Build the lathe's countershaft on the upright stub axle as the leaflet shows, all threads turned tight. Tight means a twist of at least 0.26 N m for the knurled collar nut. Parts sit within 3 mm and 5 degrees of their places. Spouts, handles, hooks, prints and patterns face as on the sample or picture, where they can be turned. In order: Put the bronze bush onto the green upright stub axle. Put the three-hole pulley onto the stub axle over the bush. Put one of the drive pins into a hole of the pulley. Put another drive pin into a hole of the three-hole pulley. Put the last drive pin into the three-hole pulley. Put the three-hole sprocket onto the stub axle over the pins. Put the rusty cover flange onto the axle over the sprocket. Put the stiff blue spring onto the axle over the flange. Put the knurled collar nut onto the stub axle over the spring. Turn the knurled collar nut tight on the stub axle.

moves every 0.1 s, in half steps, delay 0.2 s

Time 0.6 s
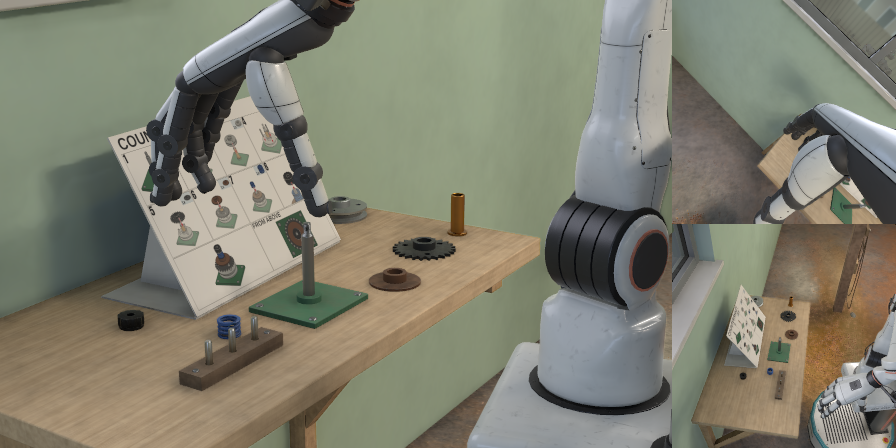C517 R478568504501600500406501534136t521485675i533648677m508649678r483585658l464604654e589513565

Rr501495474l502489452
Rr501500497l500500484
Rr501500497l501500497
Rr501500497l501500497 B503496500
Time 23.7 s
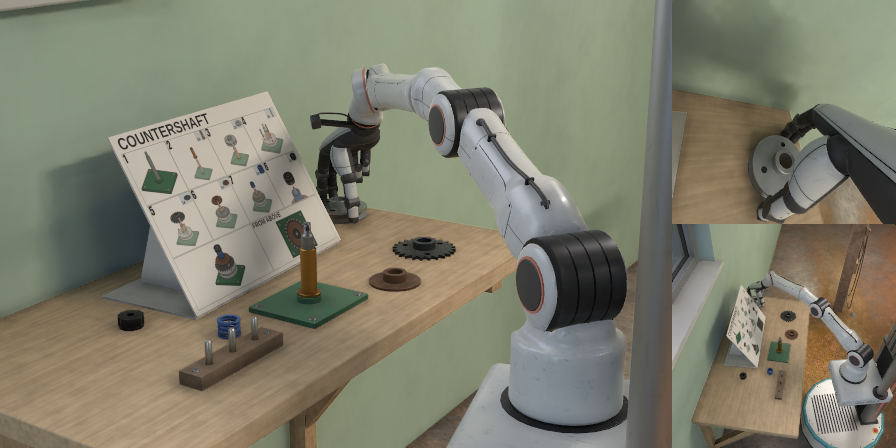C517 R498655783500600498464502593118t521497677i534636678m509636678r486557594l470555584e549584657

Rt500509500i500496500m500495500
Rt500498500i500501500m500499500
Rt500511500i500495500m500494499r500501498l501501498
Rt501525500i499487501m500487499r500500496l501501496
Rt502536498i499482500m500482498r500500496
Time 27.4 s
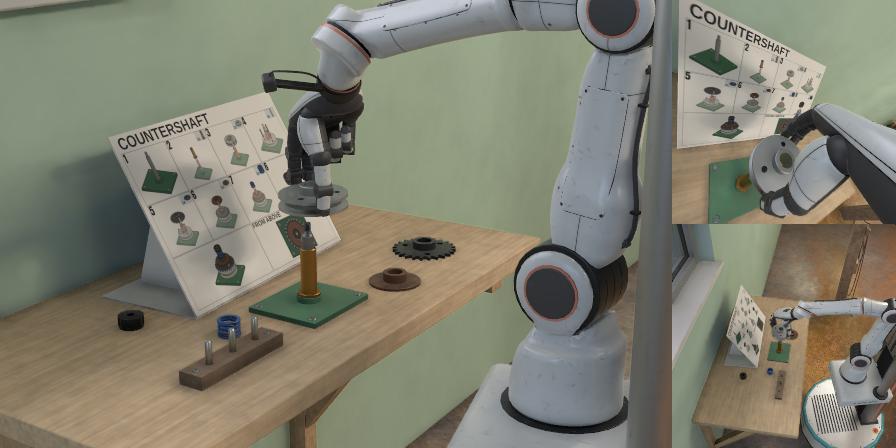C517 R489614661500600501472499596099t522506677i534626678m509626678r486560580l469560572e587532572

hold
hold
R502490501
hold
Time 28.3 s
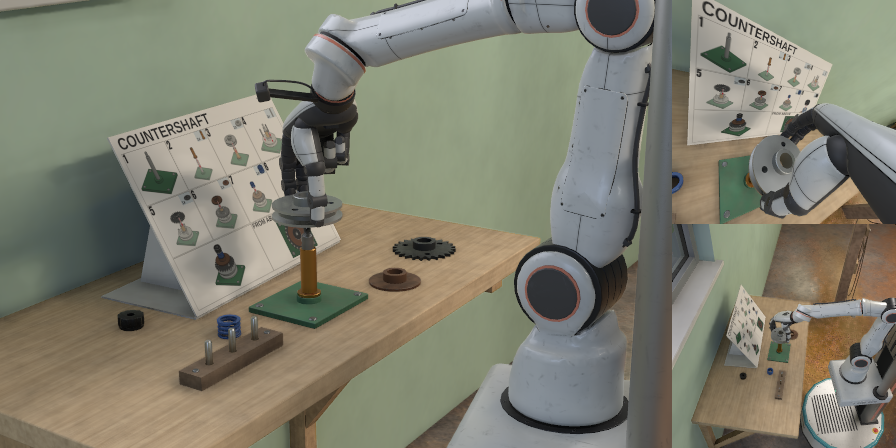C517 R488617659500600499473501596099t521506677i534626678m509627678r485561579l469560572e586532573

R501492498
hold
R503504499
R503530497
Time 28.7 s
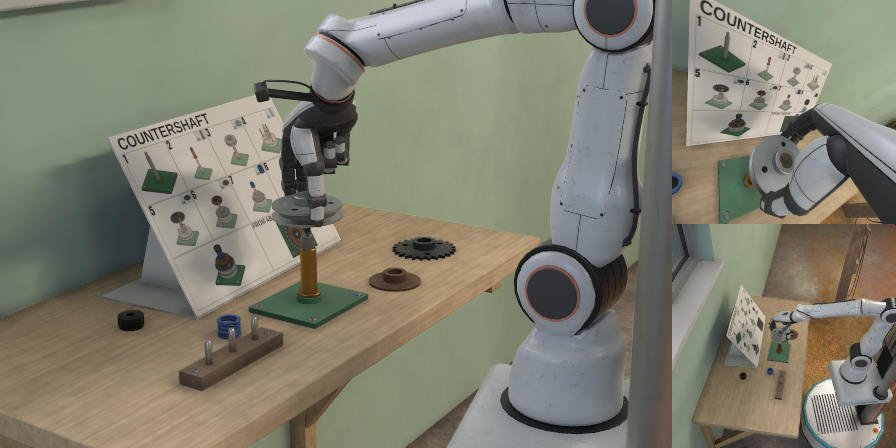C517 R487617660500600499473501596099t521506677i534626678m509627678r485561579l469560572e586532573

R502548494
R501544496
R500532500
R502520501
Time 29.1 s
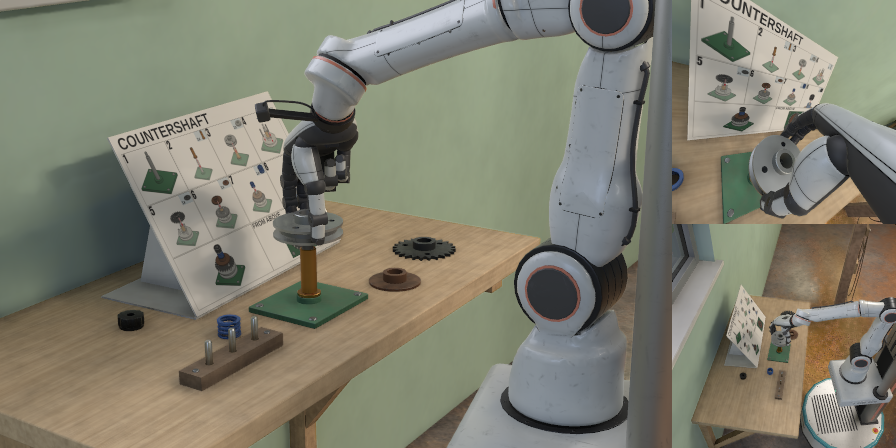C517 R488625659500600499473501596099t521506677i534626678m509627678r485561579l469560572e585532574

R503510499
R503504499
R500504500
hold
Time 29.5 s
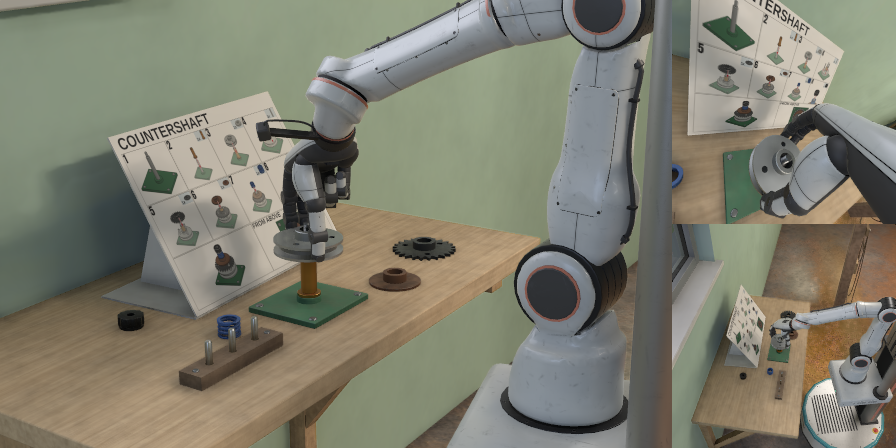C517 R488631659500600499473501596099t521506677i534626678m509627678r485561579l469560572e583531575

hold
hold
hold
R502496501501484503500
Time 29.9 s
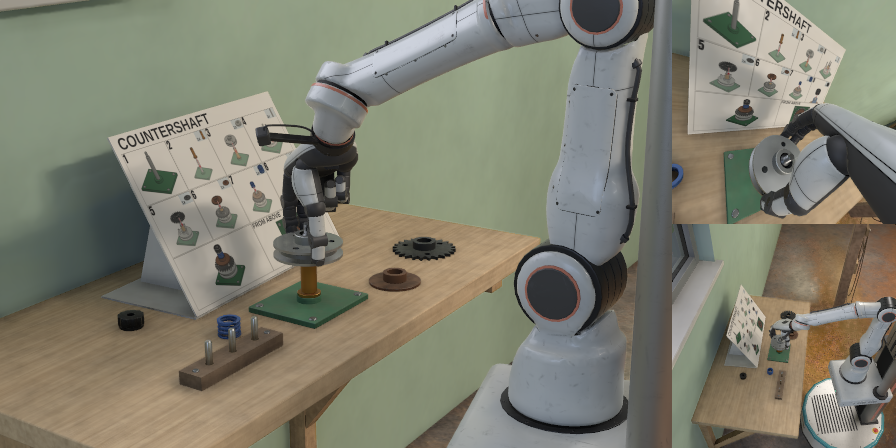C517 R488632659500600499473501596099t521506677i534626678m509627678r485561579l469560572e583531576

R502504501501468503500
R502508501499464502500
R500506500499462502500
R502506501499462502500
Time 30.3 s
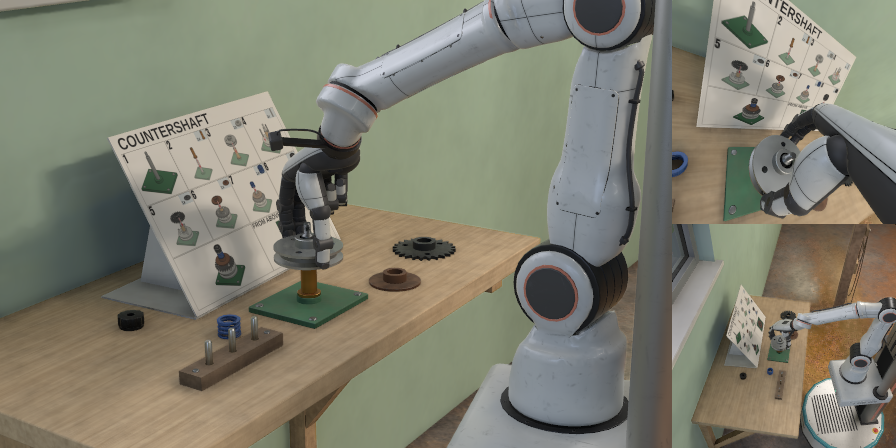C517 R488635659500600499456501590099t521506677i534626678m509627678r485561579l469560572e584531574

R502506501501466503500
R500500500501480503500
hold
hold
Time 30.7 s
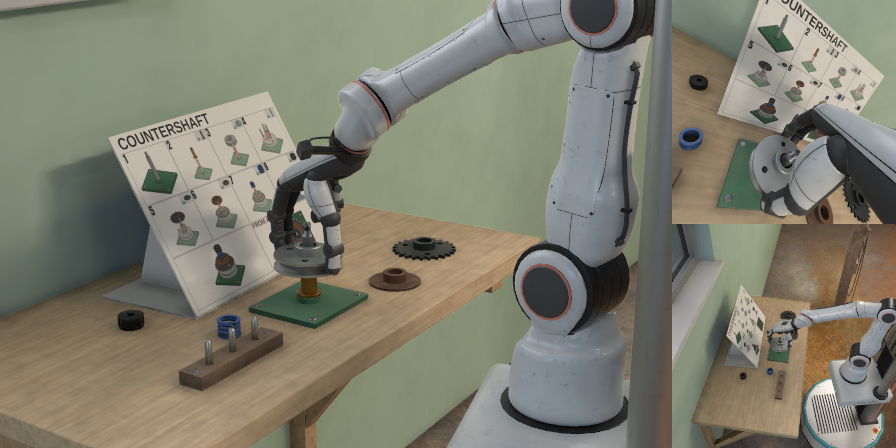C517 R487638659499600499437501577099t521506677i534626678m509627678r485561579l469560572e583531573

hold
R504500501500500500500
R504510501
R504524501
R502532501
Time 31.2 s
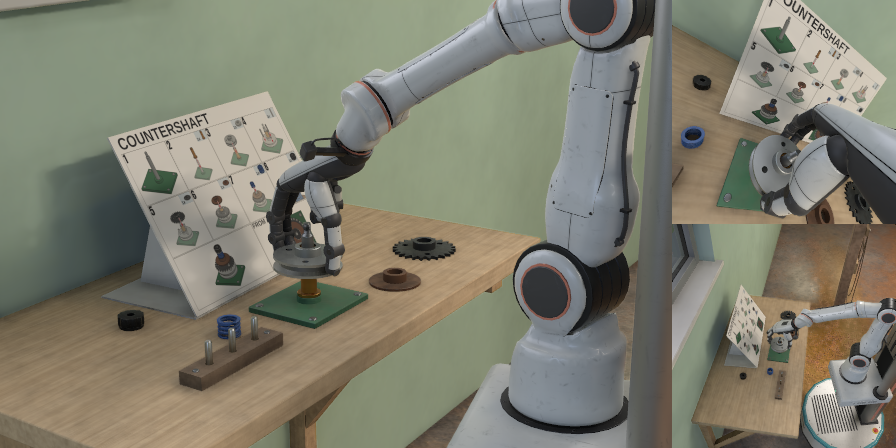C517 R488639659499600499436501577099t521506677i534626678m509627678r485561579l469560572e582531574

R503534499
R503528499
R503516499
R502506501
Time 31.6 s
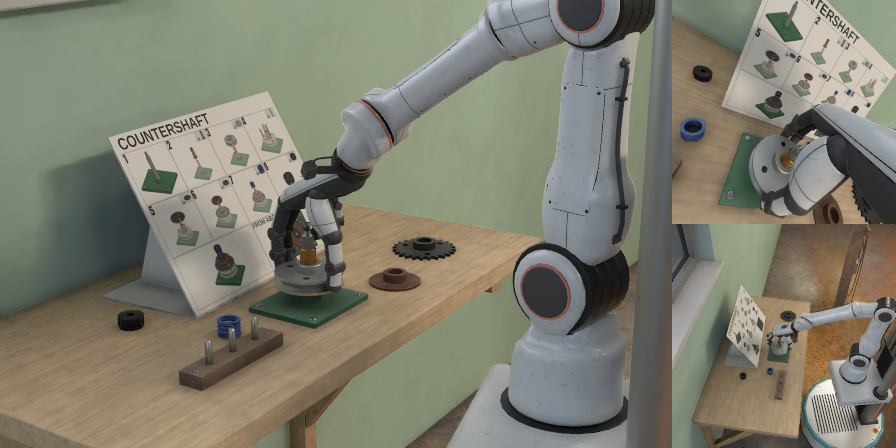C517 R488647659499600498436501577099t521506677i534626678m509627678r485561579l469560572e579531577

R503506499
hold
hold
R500492500
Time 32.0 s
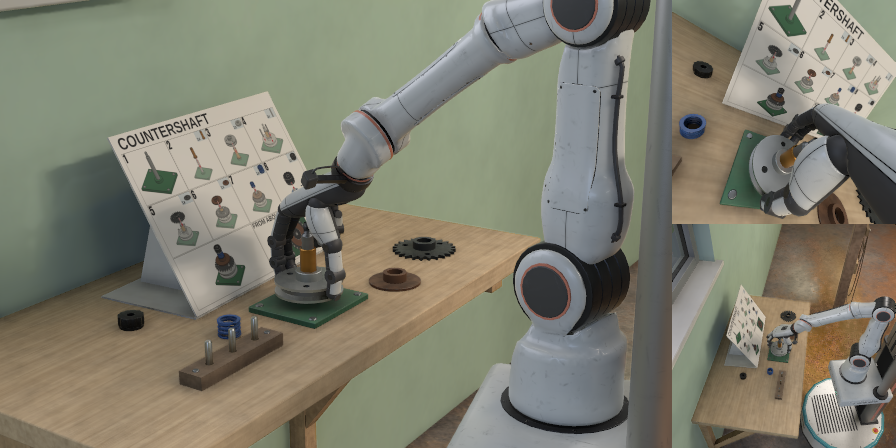C517 R488648660499600499436501577099t521506677i534626678m509626678r485561579l469560572e578531578

hold
hold
hold
R502492501500500500500
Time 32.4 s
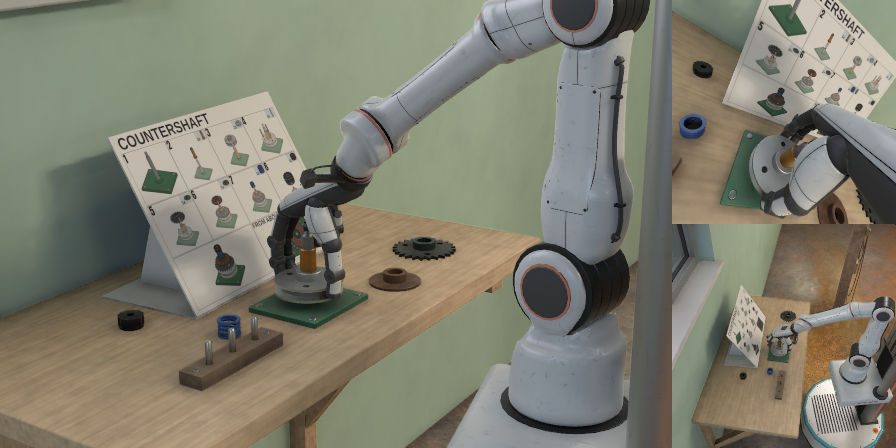C517 R487648660499600498436501577099t521506677i534626678m509626678r485561579l469560572e578531578

hold
R500492500
hold
hold
R503502499t501518500i499491500m500490499r501500500l499500500
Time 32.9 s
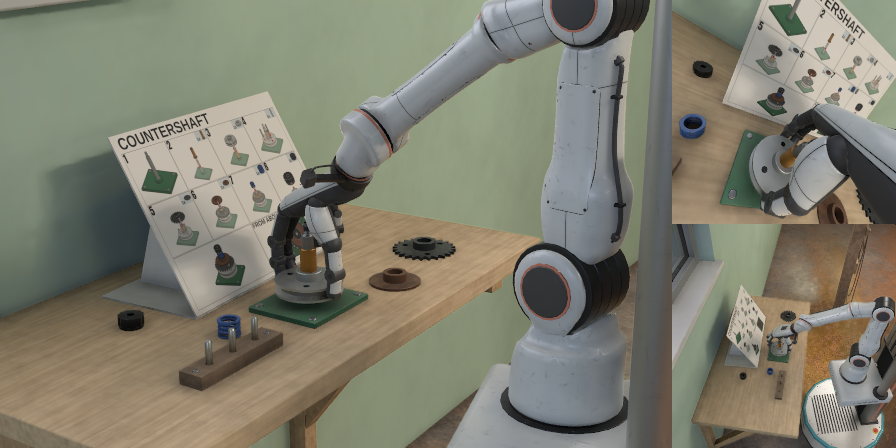C517 R488648660500600498436501577099t521506677i534626678m509626678r485561579l469560572e578531578

R503508499t499500500i500499500m500499500
R505510498t500499500i500501500m500501500
Rt500499500i500502500m500502500
Rt500499500i500502500m500502500
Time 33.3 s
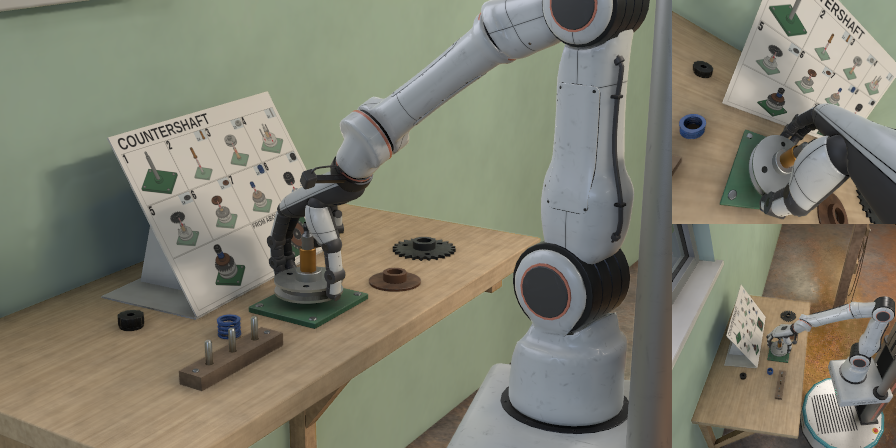C517 R487648660499600499436501577102t521504677i534627678m509627678r486561579l468560572e578531578

R503506497500500500500t500498500i500503500m500503500r499500500l501500500
Rt500493500i500509500m500509500r499500504l501500502
Ri500509500m500510500r500498505l502497505
Ri500504500m500505500r500496506l502497508
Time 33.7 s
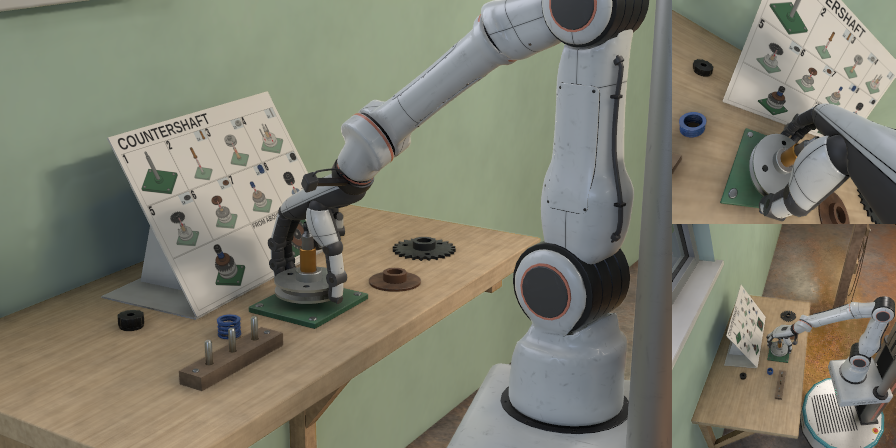C517 R488649659499600499436501577107t521502677i534630678m509630678r486560579l468560572e578531578

Rr500498508l501499504
R500498500m500498500l500500502
Rr500500506l500500502
R502496501r500500503
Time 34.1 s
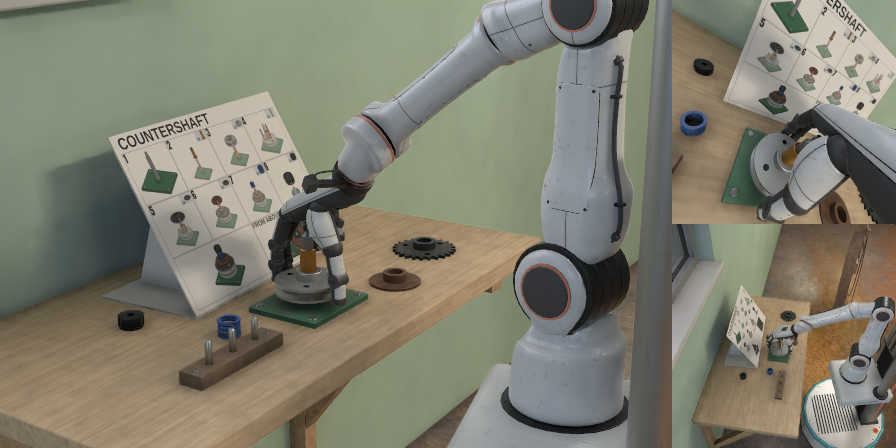C517 R488650659499600499436501577121t521496677i534637678m509638678r486557589l469557579e578531578

R502494501r500500503l500500502
R500490500l501500502
R500486500r500500501
R500468500l501499502
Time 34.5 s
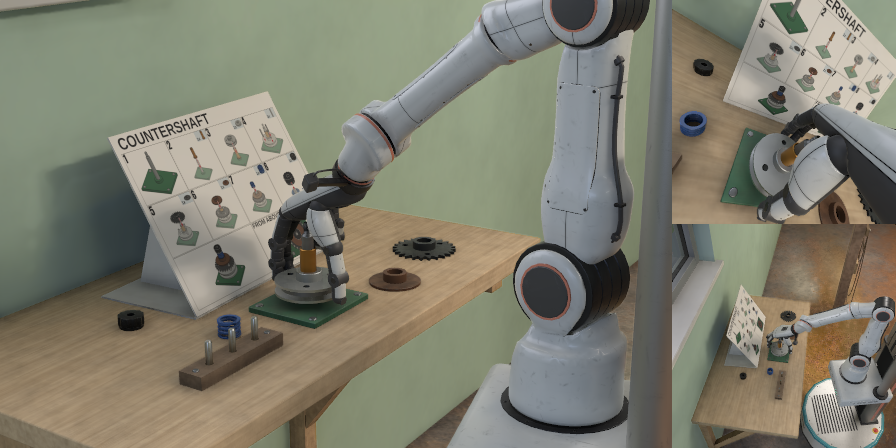C517 R488649659499600499436501577120t521496677i534637678m509637678r486557593l469557581e578531578

R500444500
R500422500
R501410498
R500406500
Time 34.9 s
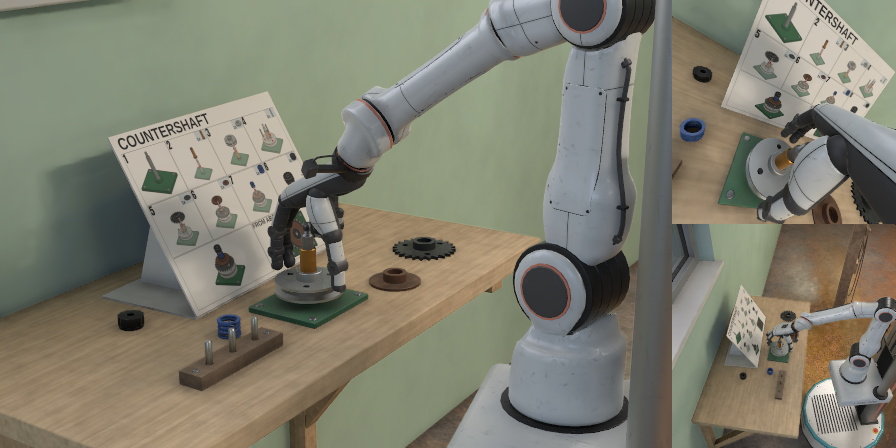C517 R488640659499600499436500577120t521496677i534637678m509637678r486557594l470556584e583531573

R500414500
R500434500
R500454500
R500478500
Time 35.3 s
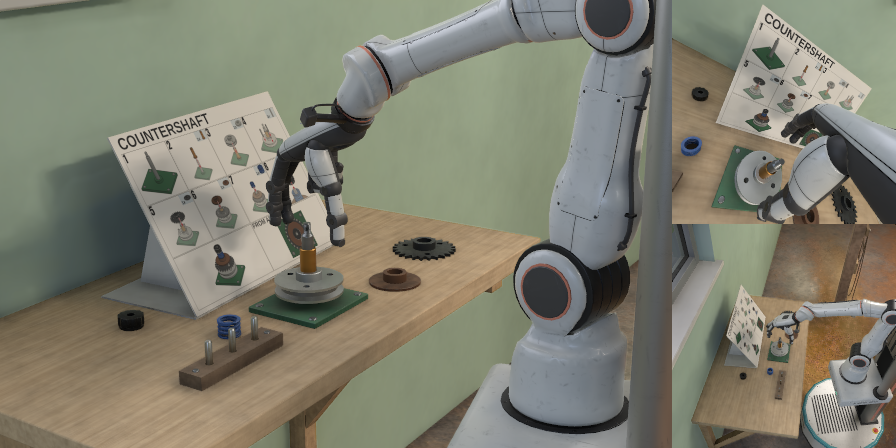C517 R488621659499600499436500577120t521496677i534637678m509637678r486557594l470556584e587532569

hold
R502498501
hold
R500498500
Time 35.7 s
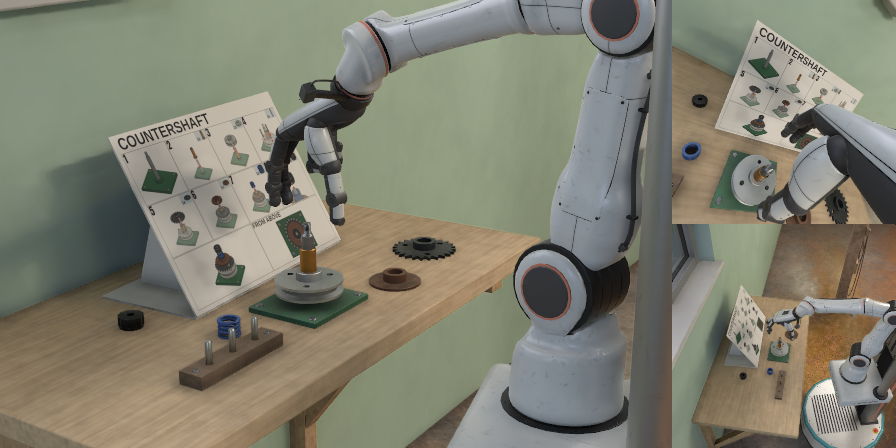C517 R488617659499600499436501576120t521496677i534637678m509637678r486557594l470556584e588532569

Ri499500500m500499500
Rt500497500i496503500m499480497
Rt500493500i492508500m498444475
Rt500491499i490509499m499436448
Rt500493498i492506498m501455436
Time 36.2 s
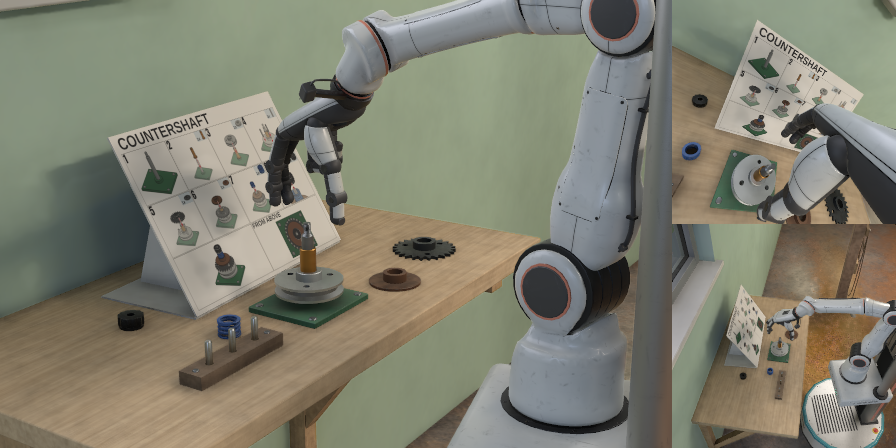C517 R488617659499600499436501577118t521495677i532638678m509630677r486557594l470556584e588532569

hold
hold
Rt500499500m501499495
hold
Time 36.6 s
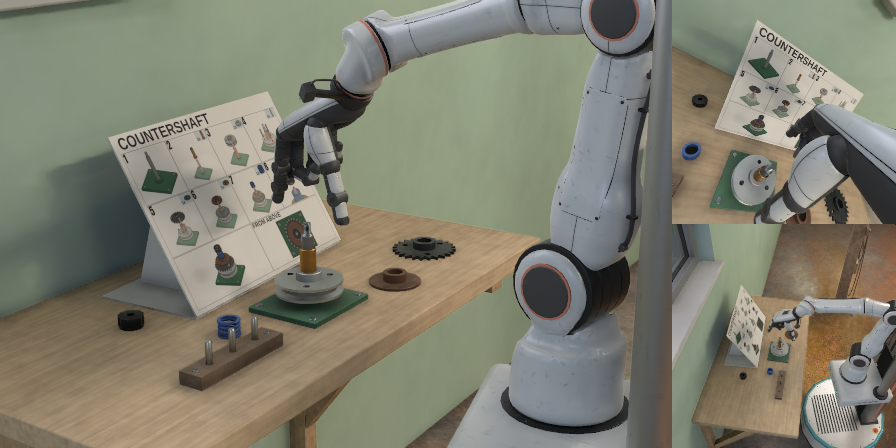C517 R488617659499600499436501577097t521485675i522645677m508563610r486557594l470556584e588532569

hold
R500494500500498500500t500510501i500497500
R499486496500494500500t500515501i500492500
R493480483502488501500t500515501i500492500
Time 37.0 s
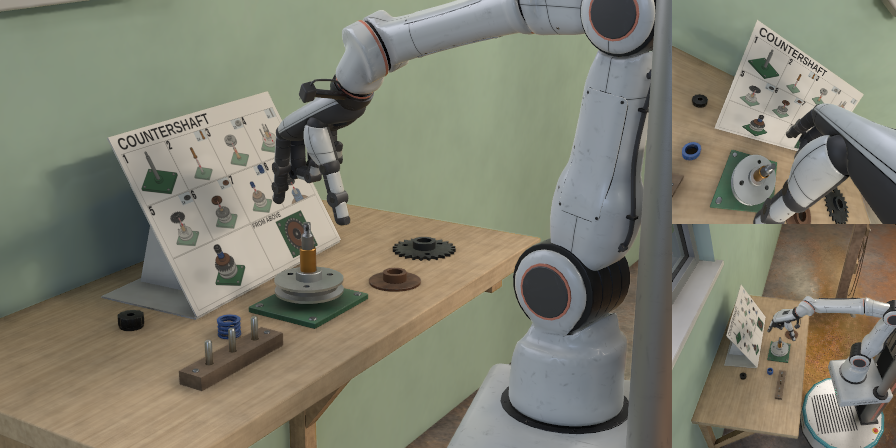C517 R488617659499600498435501576097t521485675i522643678m509562605r486557594l470556584e588532569

R488482468502482501500t500513500i500493499
R481494453502476501500t500513500i500491499
R476506443499472502500t500513500i500490500
R474514437499470502500t500512500i500489500
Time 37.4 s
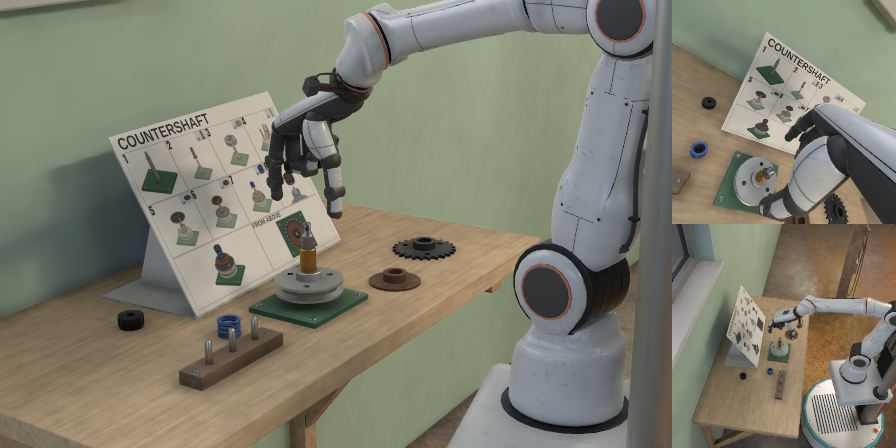C517 R486613654499600500428500569071t521505677i522631678m509562605r486557594l470556584e591533567

R475520438499470502500t500511500i500488500
R475526438499470502500t500510500i500489500
R476528443499470504500t500509500i500488500
R474528442499470504500t500509500i500488500
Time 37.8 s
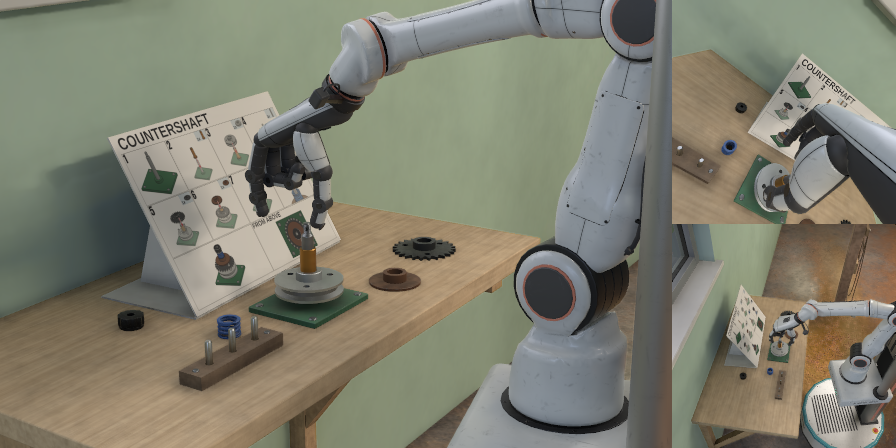C517 R481616643499600500416499553050t521519677i522618678m509562605r486557594l470556584e593534566

R476530443499470504500t500509500i500488500
R476534443499470504500t500509500i500487500
R478538443499470502500t500510500i500487500
R478540448499470502500t500510500i500487500
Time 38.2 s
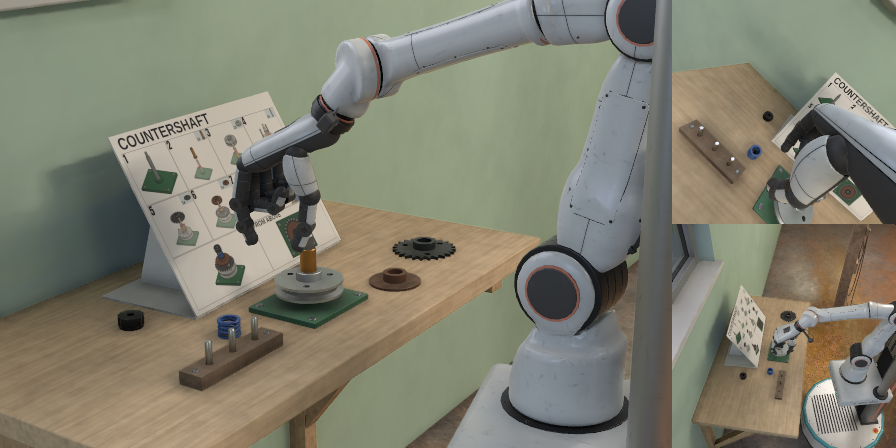C517 R476622630497600501406497533030t521530677i522603678m509562605r486557594l470556584e594534568

R481544453497470503500t500510500i500494500
R486544463497474503500t500502500i500495499
R490540475499480504500t501511497i502485496m500500497r500500497l500500498
R495532485499486504500t500503500i500499500m499500500r500500499l500500501
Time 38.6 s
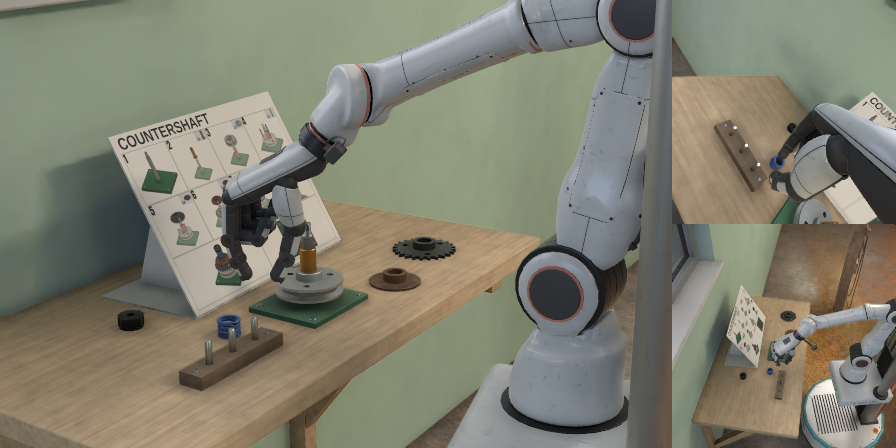C517 R471631618496600500401496511010t521543677i522587679m509562605r486557594l470556584e591533571

R499520496497492501500t500509498i501493498m500500499r500500499l501500500
R502510501497496501500t499496502i499507502m500500502r500500501l501500502
Rt499498501r500500501
Rt500497501
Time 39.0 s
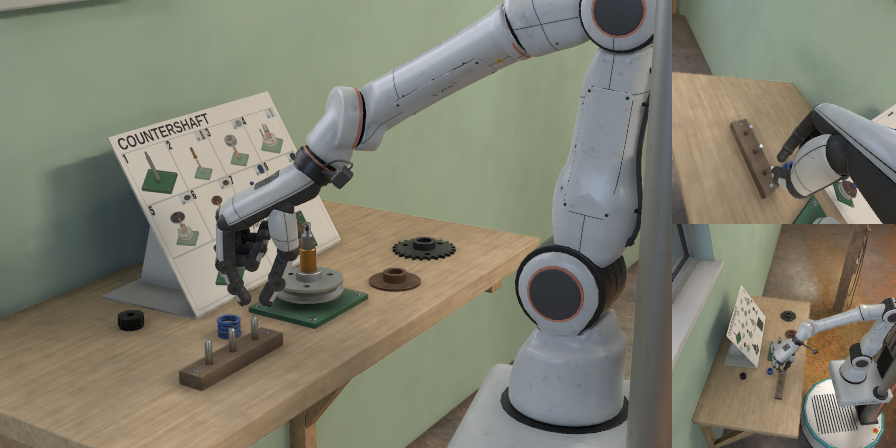C517 R470638615495600499400495499000t522551675i523579676m509562604r486557593l470556584e587532573

R500498500500500500500
hold
R500500500
R502510501
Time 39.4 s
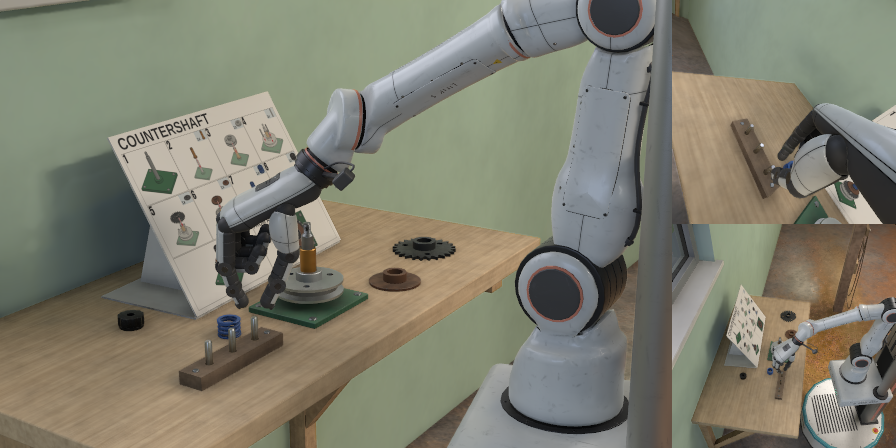C517 R470638615494600498400494498004t521548677i522585678m509562606r486557594l470556585e587532573

R502520501
R500530500
R500532500
R500524500
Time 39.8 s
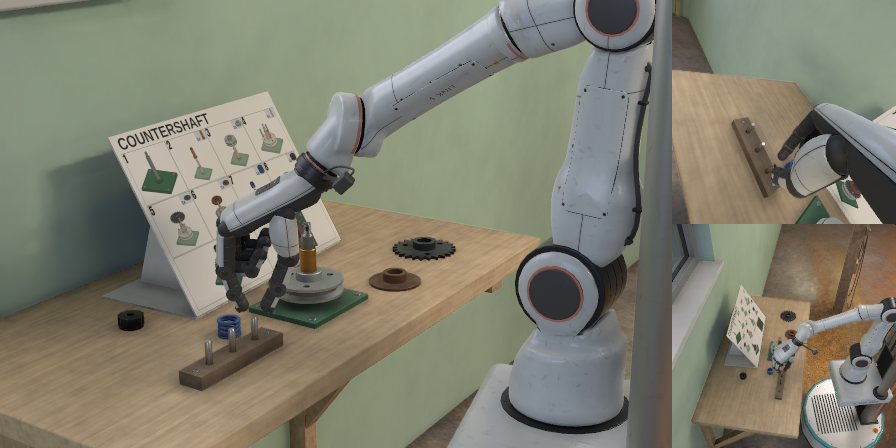C517 R470640614495600498400495498004t521548676i522585678m509562606r486557594l470556585e586532574

R502514501t500502500i500497500
R503506499t500505500i501495500
R502504501i501494500
R500500500t500504500i501494500
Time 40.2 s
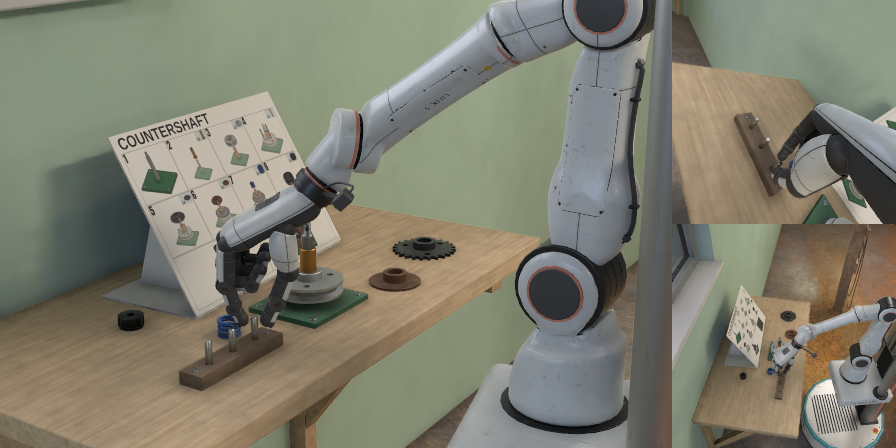C517 R469645614494600498400494498004t521548676i522584678m509562606r486557594l470556585e583531576

Rt500500499i500498500
Rt501507498i501493497m500500498r500500498l500500498
Rt501513496i502487495m500499495r500500496l500500496
Rt502518494i503484493r500500496l501500496
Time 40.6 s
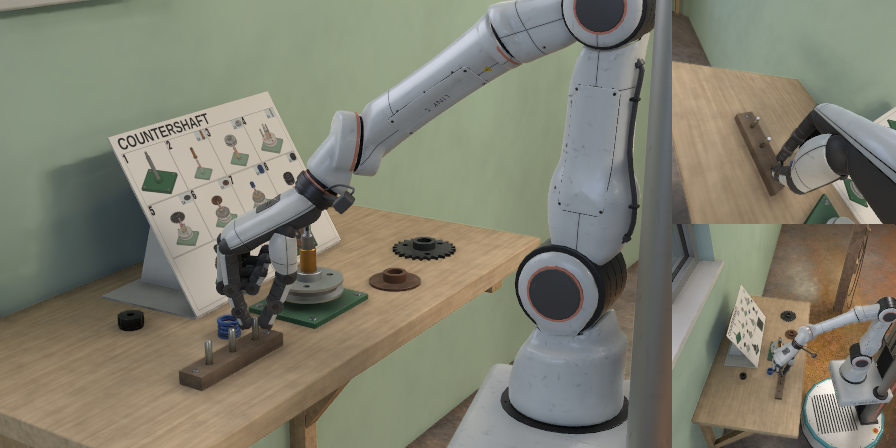C517 R469646614494600498400494498000t521551677i523580679m509562606r486557594l470556585e583531576

Rm500500495r500500496l501501496
Ri503484494m500500495r500500496l501501496
Ri502483494m500500496r500501496
R500496500m500500496r500501496l500501497
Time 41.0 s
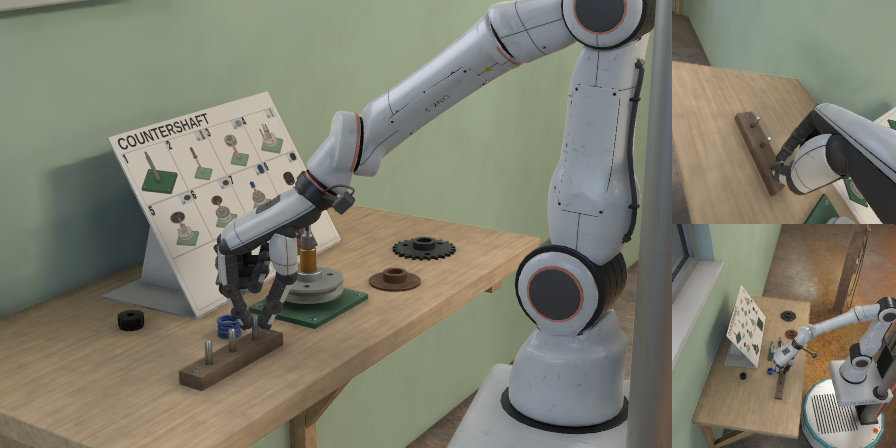C517 R469646614494600498400494498000t522554676i524579678m509561600r486557589l470556580e583531576

R502488501t502515495m500500496r500501496l500501497
R501476503m500500496r499501496l500501497
R502462507501494498500m500500496r499501497l500501497
R501450515501488498500
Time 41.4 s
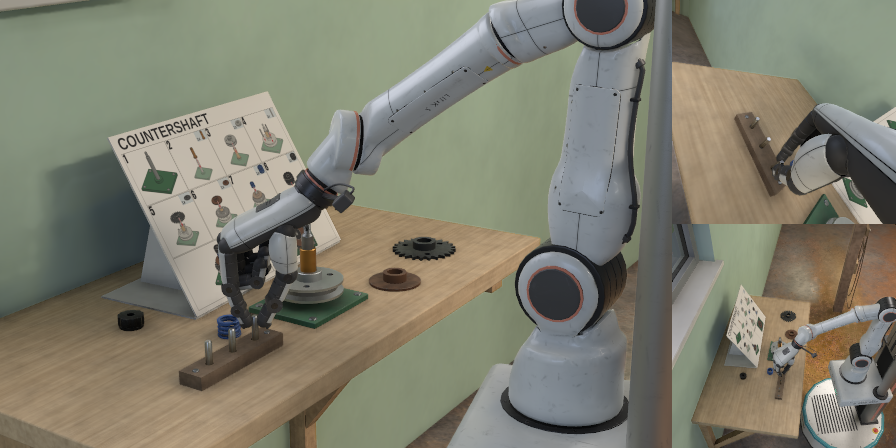C517 R469645614494600498400494498000t521554676i523579678m509562594r486558584l470558576e583531575

R499448544500480500500m500501497r500502498l500501498
R500450577500470500500
R500460596501464498500
R499468604501464498500m500501499r499502499
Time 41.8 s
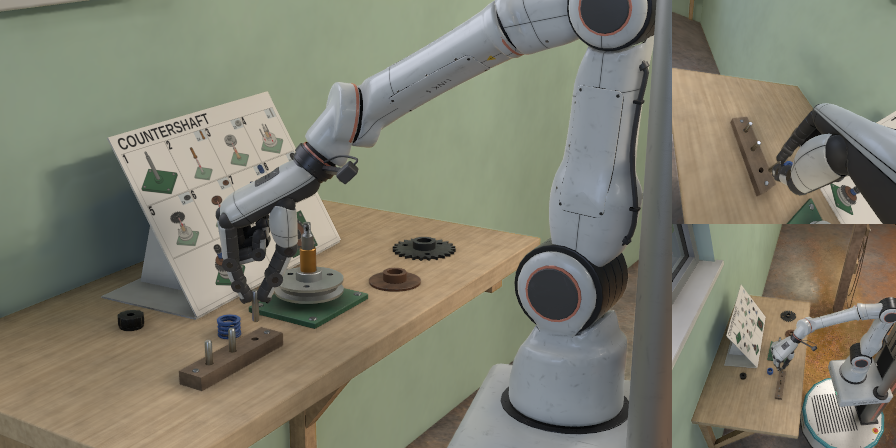C517 R469634621494600499401494487000t521554676i523579678m509563590r486559580l469559572e580531576

R500478606499464497500
R501482611499464497500
R503484610501464498500
R507484605501464498500
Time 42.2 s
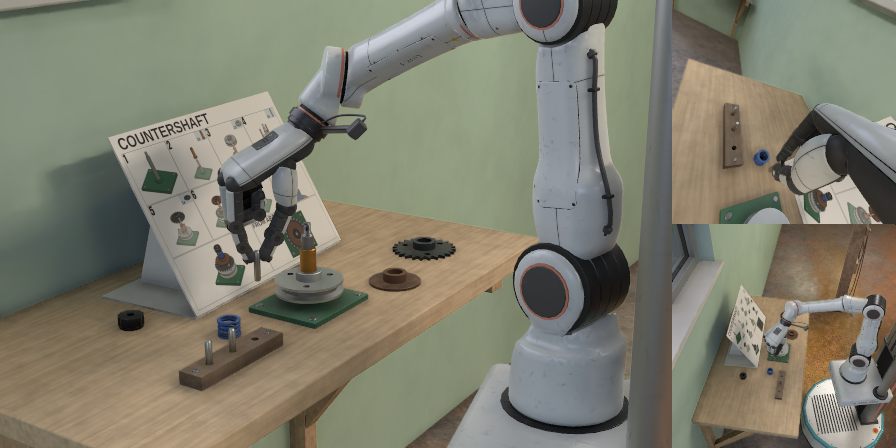C517 R469627643495600497408494460000t521554676i523579678m509564589r485561579l469560572e565532593

R523484597501464498500
R537490579501464498500
R547510534501466498500
R546536489501472498500
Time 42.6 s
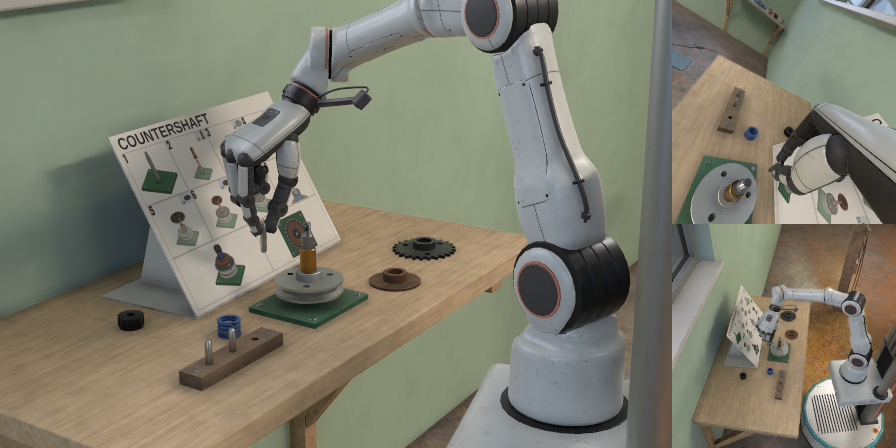C517 R471624664496600497422495437000t521554676i523579678m509564589r485561579l469559572e555539611

R531542477501478498500
R514532490501486498500
R503518497
R501504498498498499500
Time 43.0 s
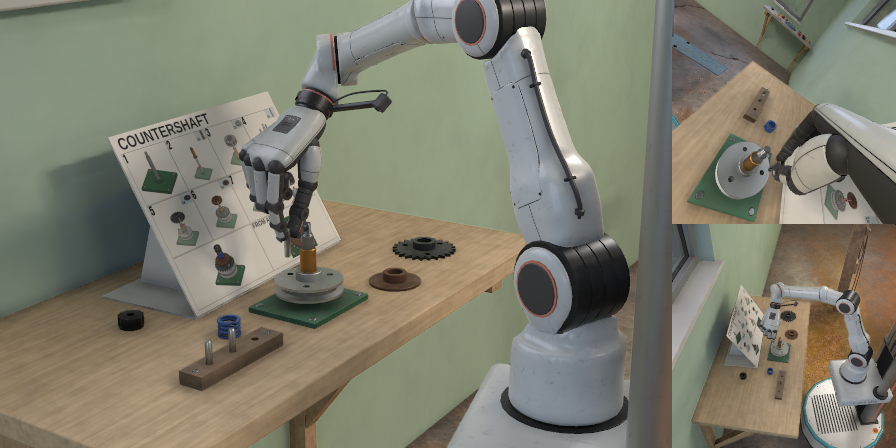C517 R479630665496600496436495423000t521554676i523579678m509564589r485561579l469559572e554540613

R501498498
hold
R501500498
R501508496
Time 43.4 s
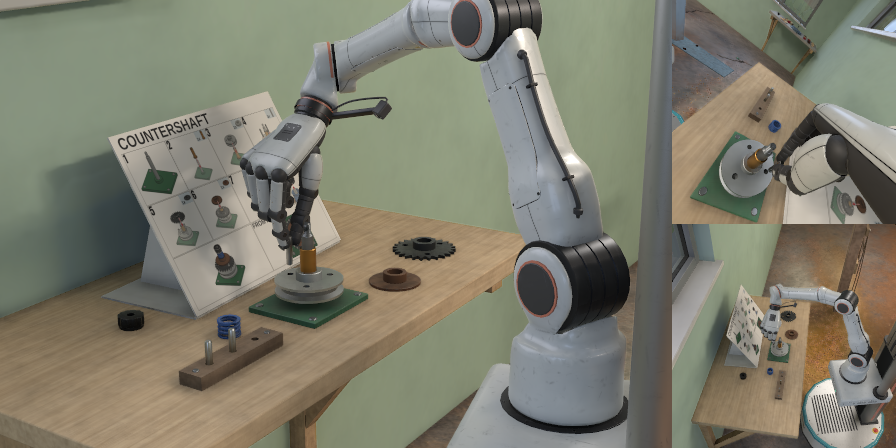C517 R479632665496600495437494422000t521554676i523579678m509564589r485561579l469559572e553540614

R500516494
R499518496
R501514498
R503512499
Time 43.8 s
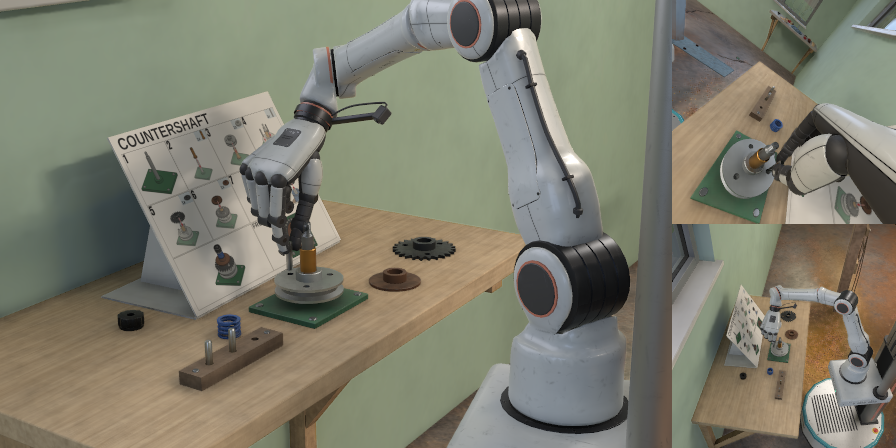C517 R479634664497600495437494422000t521554676i523579678m509564589r485561579l469559572e553541614

R503510499
hold
R501504498
hold
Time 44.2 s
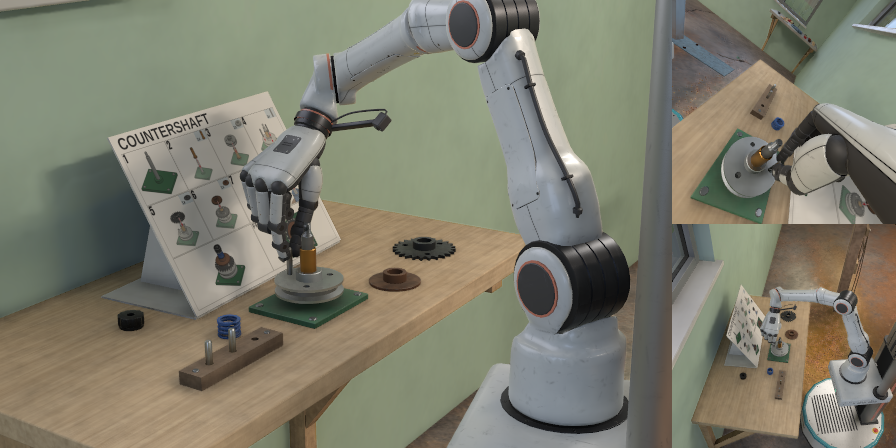C517 R479637664497600495437494422000t521554676i523579678m509564589r485561579l469559572e553541615

hold
R503506499
R503508499t502512497i502487496
R500504500t501504499i501496499
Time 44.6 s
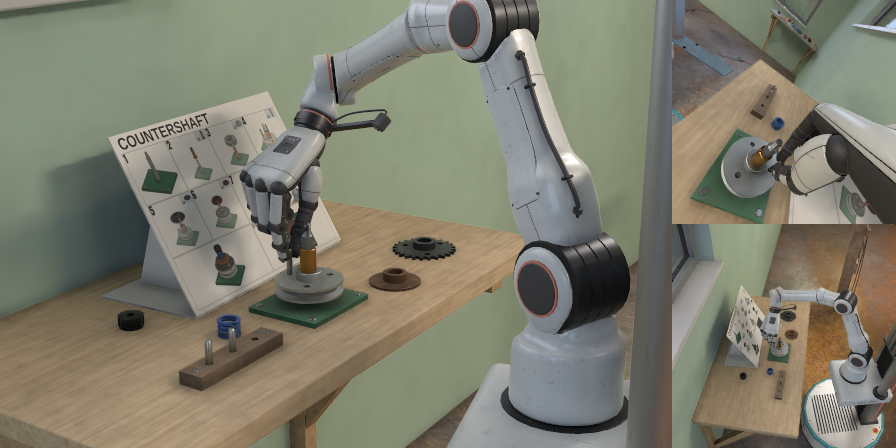C517 R479637664497600495437494422000t521554676i523579678m509564589r485561579l469559572e553541615

R500500500t500499500i500501500
R500496500t500499500
R500492500t500498500i500502500
R500476500t500498500
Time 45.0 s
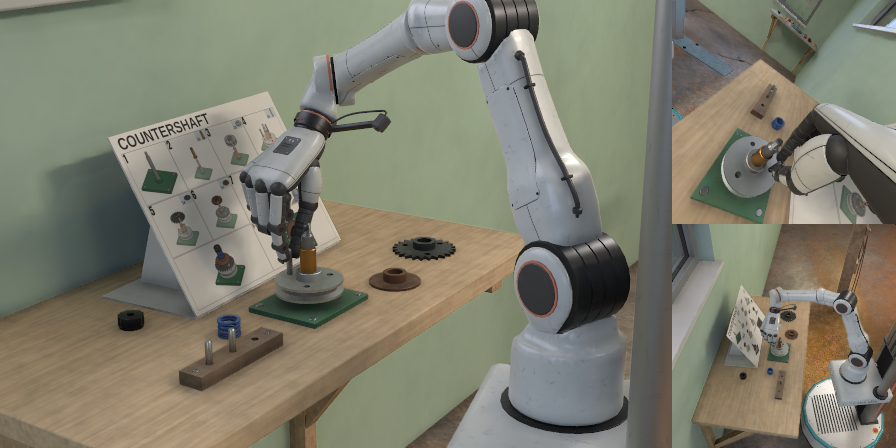C517 R479637664497600495437494422000t521552676i523580678m509564589r485561579l469559572e553541615

R504464501t500494500i499506500m500499502r500499502l500499502
R516468514t500489500i498512499m500500503
R528484529t500484500i498516499m500498510r500497508l501497507
R526498528t500489500i499512500m500499506r500498505l501499504
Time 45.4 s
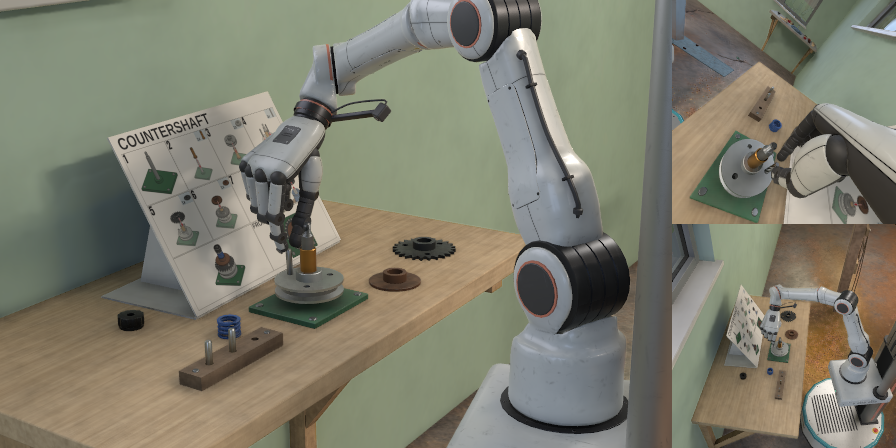C517 R480631666496600496437494422009t521545676i522587678m509563591r485560581l468559574e554541614

R519506519m499499510r501496506l501498507
R509514510m499500507r501497505l501499506
R504522501m500500507
R501524498r500500502
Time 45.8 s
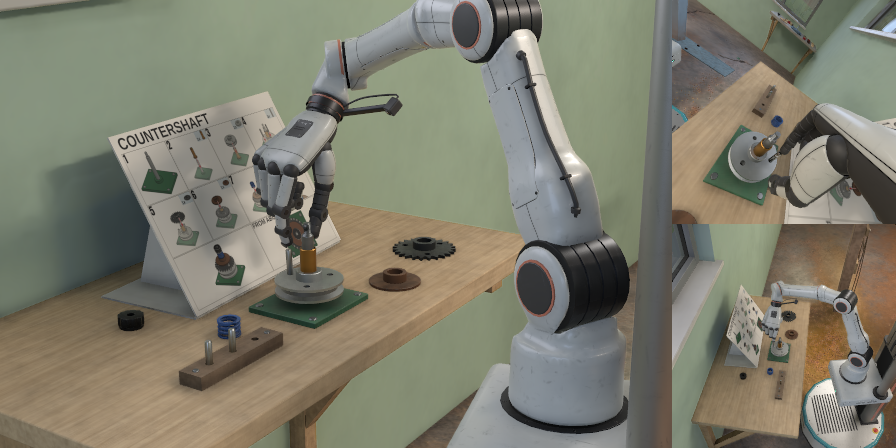C517 R484632671496600495437494422024t521535676i521599678m509561601r486556588l469556581e554541617

R503528499i500498500r499501502l501500501
R504528501
R502526501i500497500r500501502
Rr500501502
